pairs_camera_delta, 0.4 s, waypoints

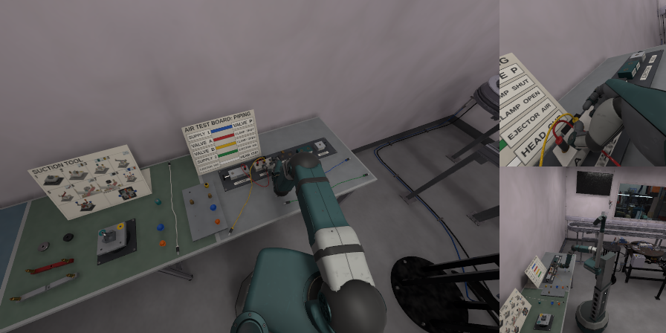R 99 -30 1095, -65 -31 69, 71 -57 41, 15, tips 17 26 106, 17 68 108, 7 43 74. Base. Head 18 55. Camera 1817, 0 -58 -82

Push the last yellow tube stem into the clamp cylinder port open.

position x=-37 y=+23 z=-74 rotation rx=-6.2 ry=+1.9 rz=-9.0 grip=+1 thumb thumb_x=+0 thumb_y=+0 thumb_z=+0 index index_x=+0 index_y=+0 index_z=+0 middle middle_x=+0 middle_y=+0 middle_z=+0
